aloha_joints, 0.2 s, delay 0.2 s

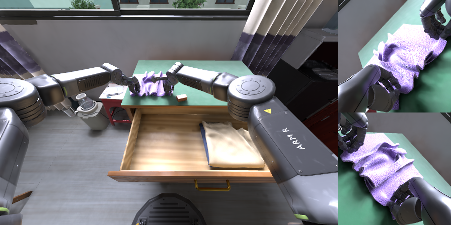R joints 102 1 -112 43 87 -44 34, 725 14 172, 1 0 -100, 96 29 0, 0, tips 19 48 119, 20 62 125, 3 59 124, -12 56 122, -27 58 109. L joints 105 30 -114 59 96 -37 14, 723 210 173, 1 -1 -100, -95 30 -1, 0, tips 17 -49 119, 24 -61 125, 4 -59 125, -13 -55 121, -28 -57 109. Torso joints 172. Base. Head 0 39. Camera 167 1 634, 65 0 -76, 0 -100 0
[1.837, 0.518, -1.982, 1.032, 1.678, -0.650, 0.248, 0.00, 0.017, -0.049, 0.119, 0.024, -0.061, 0.125, 0.004, -0.059, 0.125, -0.013, -0.055, 0.121, -0.028, -0.057, 0.109, 1.783, 0.012, -1.947, 0.754, 1.519, -0.761, 0.586, 0.00, 0.019, 0.048, 0.119, 0.020, 0.062, 0.125, 0.003, 0.059, 0.124, -0.012, 0.056, 0.122, -0.027, 0.058, 0.109, 0.172, 0.000, 0.000, 0.000, 0.000, 0.680]

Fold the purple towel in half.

[1.884, 0.564, -1.990, 1.123, 1.617, -0.629, 0.323, 0.00, 0.020, -0.078, 0.102, 0.019, -0.036, 0.114, 0.004, -0.047, 0.120, -0.013, -0.053, 0.121, -0.028, -0.056, 0.109, 1.845, 0.075, -1.967, 0.900, 1.440, -0.736, 0.715, 0.00, 0.021, 0.076, 0.101, 0.020, 0.036, 0.114, 0.004, 0.047, 0.119, -0.012, 0.054, 0.122, -0.027, 0.056, 0.109, 0.171, 0.000, 0.000, 0.000, 0.001, 0.680]
